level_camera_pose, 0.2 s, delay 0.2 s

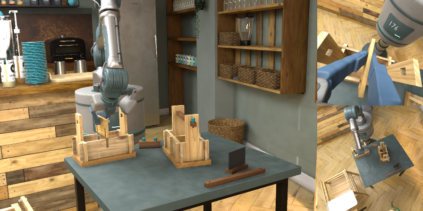R -236 334 1424, -33 72 60, 88 0 48, 8. Base. Camera 481, -1 19 98, 100 3 0
R441584606467572560588500548008 B500500500

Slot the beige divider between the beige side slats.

R441586606468573560588499547000
